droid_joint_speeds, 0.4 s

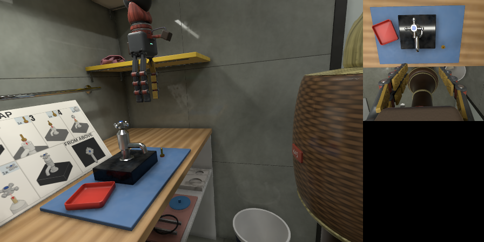R joints 9 20 25 92 0 43 -4, 602 -90 1093, -1 0 -100, -8 -100 0, 74. Torso joints 378. Base. Camera 366 474 1131, 23 -95 -21, -97 -22 -9

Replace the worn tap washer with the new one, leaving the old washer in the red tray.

[-0.08, 0.50, -0.17, -0.60, -0.02, 0.25, 0.14, 0.44, 0.000, 0.000, 0.000, 0.000]
